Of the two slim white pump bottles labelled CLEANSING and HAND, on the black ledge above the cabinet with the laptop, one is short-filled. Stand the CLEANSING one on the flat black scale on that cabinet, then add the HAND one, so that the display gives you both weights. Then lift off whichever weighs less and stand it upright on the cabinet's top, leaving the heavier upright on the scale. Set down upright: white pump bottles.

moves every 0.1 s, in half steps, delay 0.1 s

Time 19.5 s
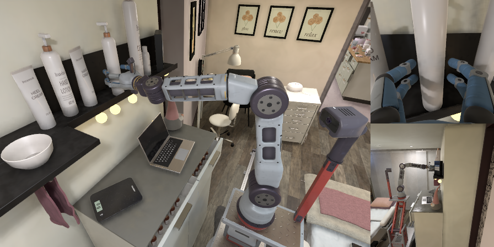C535 R428576450424500565565500576064t518460647i518540647m482540647r482460647e567570387

Rt500502500i500498500m500498500r500502500
R498500500t500505500i500495500m500495500r500505500
R494500502t500509500i500491500m500491500r500509500
Rt500511500i500489500m500489500r500511500
Rt500504499i500495499m500495499r500505499
Rt500509498i500486497m500486497r500513497
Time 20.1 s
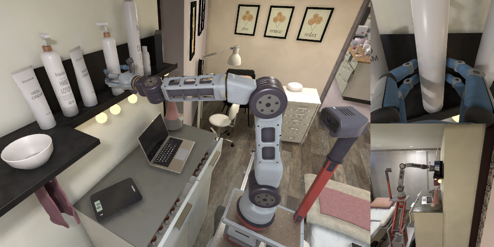C535 R427576450424500565565500576049t518468647i518533647m482533647r482467647e566571387

Rt500515495i500478493m500478493r500521493
Rt500519495i500474492m500474492r500525492
Rm500476493
Rt500517495i500477493
R500496500m500477493r500523493
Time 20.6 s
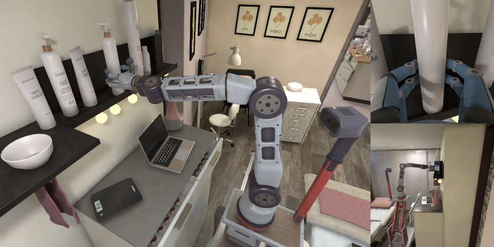C535 R427576450424500565565500576042t518471646i518529646m482529646r482471646e566571387

R502482498t500515496i500478494m500478494r500522494
R506466496
R517466487
R529478475
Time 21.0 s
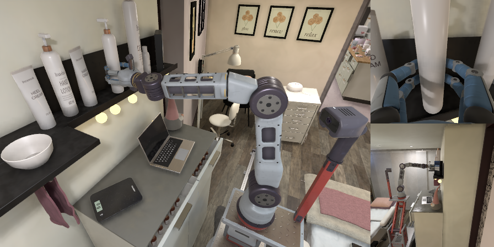C535 R428572449424500565565500576042t518471646i518529646m482529646r482471646e568570386

R548486458i500479494m500479494r500521494
R561494447m500480494
R565506445t500514496i500480494r500520494
R557522445
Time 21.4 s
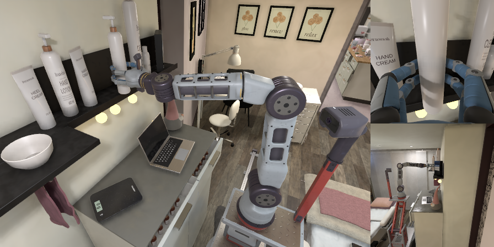C535 R440571439424500565565500576042t518471646i518529646m482529646r482471646e581569383

R543550448
R532576454
R518596461
R512602465500498500500
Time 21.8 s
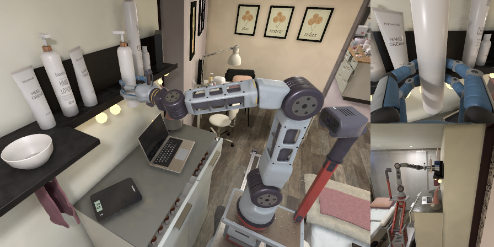C535 R448585429424500565565500576042t518471646i518529646m482529646r482471646e588568382

R508604468
R507604472500498498500
R503606472500496498500
R499606474
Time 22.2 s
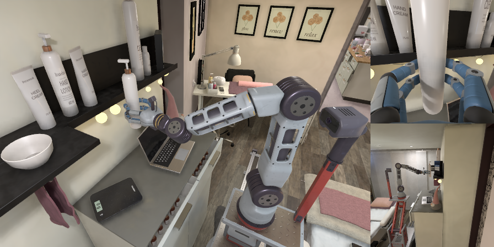C535 R449605423423500563563500577042t518471646i518529646m482529646r482471646e586568382

R497606476498498500500
R495606476498498500500
R495606478500498500500
R491606478500496500500
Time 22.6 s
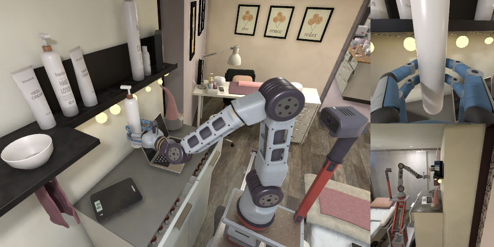C535 R449628418422500562562500578042t518471646i518529646m482529646r482471646e574569381

R487606481
R483606483500498498500
R477606483500498498500
R471604487
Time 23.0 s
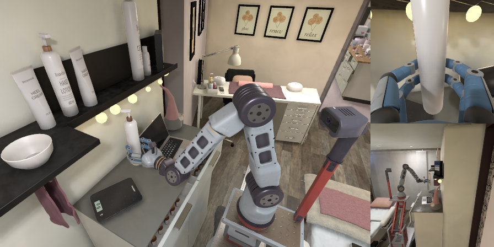C535 R445654413420500560560500580042t518471646i518529646m482529646r482471646e548576379

R464602492500498500500
R458598494
R450588499
R444576503
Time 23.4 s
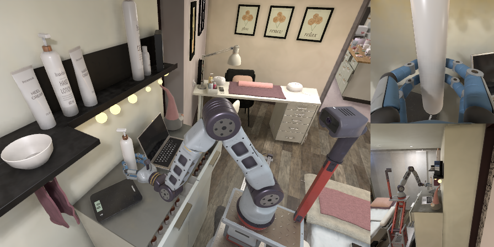C535 R437672412420500560560500580042t518471646i518529646m482529646r482471646e530585378

R450554509
R464532508
R482512505498498500500
hold
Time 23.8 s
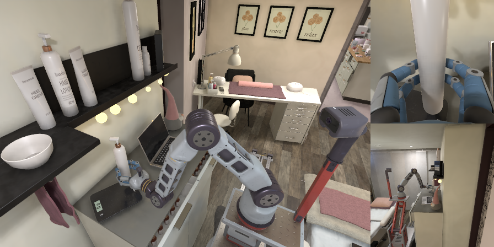C535 R428683413420500560560500580042t518471646i518529646m482529646r482471646e516596378

hold
R500498498
hold
hold
hold
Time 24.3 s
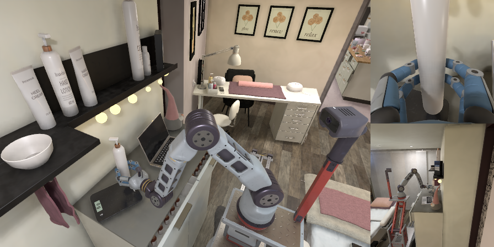C535 R428683413419500559559500581042t518471646i518529646m482529646r482471646e516596378

R500498498
hold
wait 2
R494512496
R490528493
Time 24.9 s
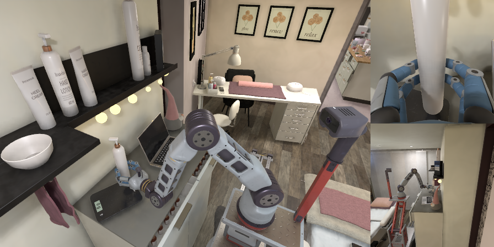C535 R428683413419500559559500581042t518471646i518529646m482529646r482471646e516596378

R492534492
R498530496
R500524500
R500518500
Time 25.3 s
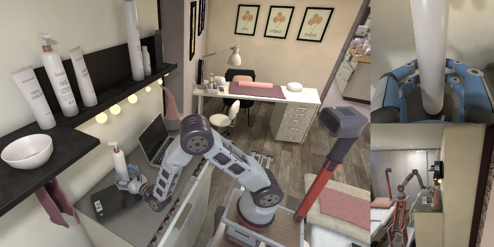C535 R426690412419500559559500581042t518471646i518529646m482529646r482471646e510602377

R500508500
hold
hold
hold
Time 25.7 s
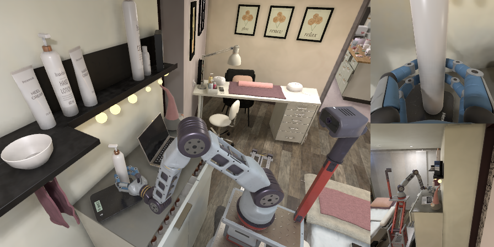C535 R426691412419500559559500581042t518471646i518529646m482529646r482471646e509603377

Rt500508498i500490498m500489498r500511498
R502502502t499500500i500499500m500499500r500501500
Rt500499500i500501500m500501500r500499500
hold
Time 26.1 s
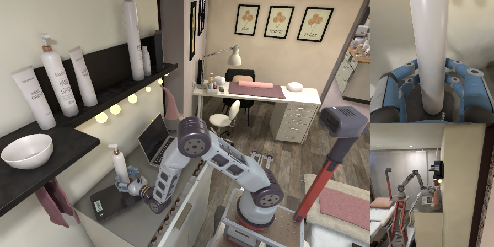C535 R426691412419500559559500581044t518470646i518530646m482530646r482470646e509603377

R500500500t501500500i500501500m500501500r500500499
R502498498
R515498489t500496500i500505500m500505500r500496500
R529498479t500491500i500509500m500509500r500491500
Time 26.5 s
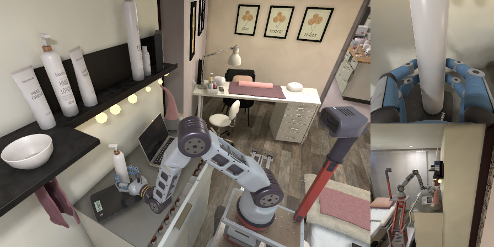C535 R427691411419500559559500581048t519468647i518532646m482532646r482468646e510602376

R540496468i500510500m500510500
R544492462t500495500i500506500m500506500r500495500
R538478456i500502500m500502500
R524462455i500499500m500499500
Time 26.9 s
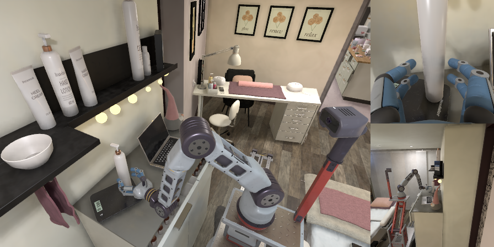C535 R434690405419500559559500581065t519460646i518541646m482541646r482460646e512600372

R510446455
R496436460
R484432465
R477434471
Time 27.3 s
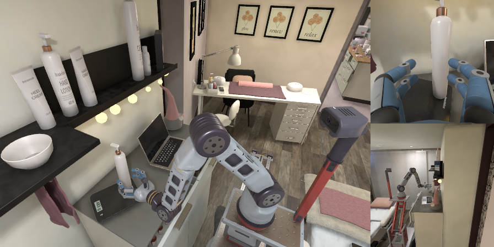C535 R437680396419500559559500581065t519460646i518540646m482540646r482460646e522592367

R479448479
R485462487
R492480492
hold
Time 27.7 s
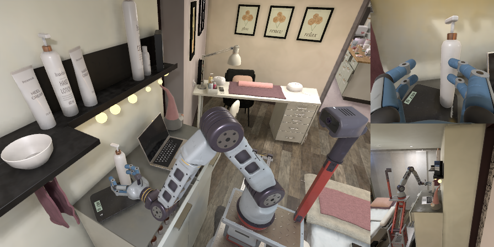C535 R433669391419500559559500581064t519460646i518540646m482540646r482460646e529587367

hold
hold
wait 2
R500502502
hold
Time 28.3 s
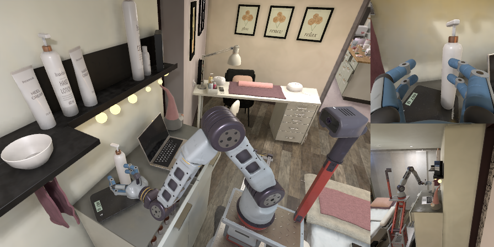C535 R432668391419500559559500581064t519460646i518540646m482540646r482460646e530586367

hold
hold
R510482492
R521460485
R533434484
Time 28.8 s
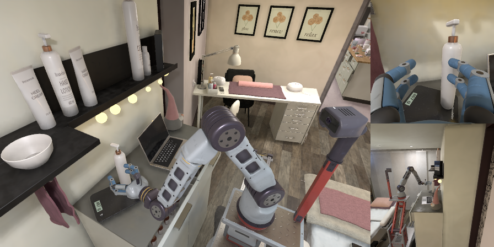C535 R433667391419500559559500581064t519460646i518540646m482540646r482460646e531586367

R538416490
R542402500502500500500
R538398508
R533396514
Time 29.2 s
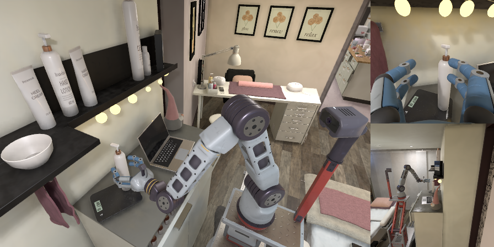C535 R442647389419500559559500581064t519460646i518540646m482540646r482460646e554574371

R527394517500498500500
R521394519
R517392519
R509392518
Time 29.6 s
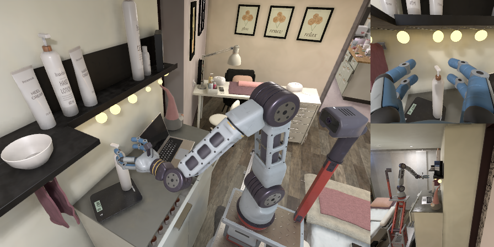C535 R447628392419500558558500581064t519460646i518540646m482540646r482460646e570570377

R503390512500498500500
R492390506
R482392501
R468398492
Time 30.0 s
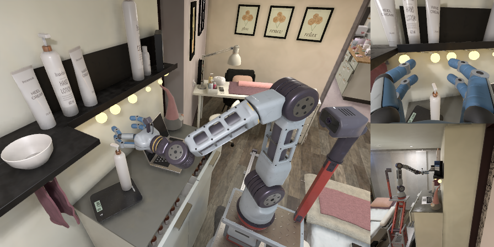C535 R447604395418501557557500582064t519460646i518540646m482540646r482460646e583568381

R457402482500498502500
R442414471
R432426467
R424446472
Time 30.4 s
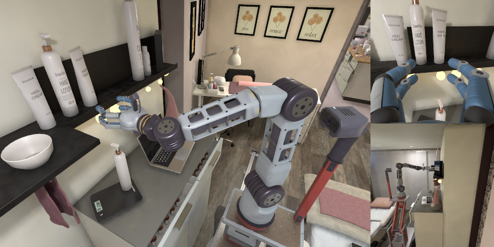C535 R438584391418501557557500582064t519460646i518540646m482540646r482460646e580569380

R425464484
R438484501
R459494512
R481498513
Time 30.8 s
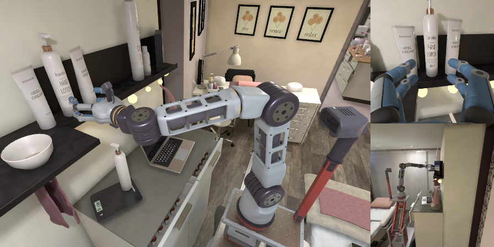C535 R422575388418501557557500582064t519460646i518540646m482540646r482460646e564571376

hold
hold
hold
R483502513
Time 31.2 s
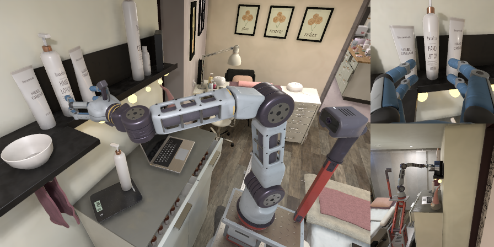C535 R420575389418500557557500582064t519460646i518540646m482540646r482460646e564571376

R463504526502498500500
R444508541502496500500
R436504547500496500500
R432504549500496500500
